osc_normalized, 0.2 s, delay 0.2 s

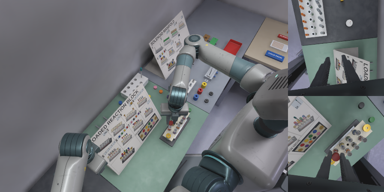R 355 11 159, 0 0 -100, -71 -71 0, 24. L 406 427 322, 0 -1 -100, 98 19 0, 36. Base. Camera 153 405 1095, 38 -37 -85, -71 -70 -1

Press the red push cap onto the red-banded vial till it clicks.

[-0.016, 0.020, -0.074, 0.000, 0.000, 0.000, 0.99, 0.000, 0.000, 0.000, 0.000, 0.000, 0.000, 0.44, 0.000, 0.000, 0.000]
